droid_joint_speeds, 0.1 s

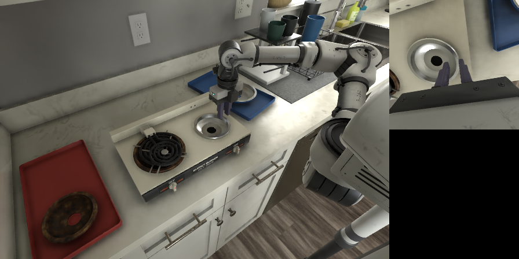R joints 69 106 -79 122 -70 91 -124, 631 -32 93, -1 1 -100, -2 -100 -1, 23. Torso joints 680. Base. Camera 201 393 585, 59 -41 -69, -57 -82 -1

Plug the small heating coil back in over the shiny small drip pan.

[-0.57, 0.13, -0.01, -0.23, 0.10, -0.01, 0.35, 0.58, 0.000, 0.000, 0.000, 0.00]
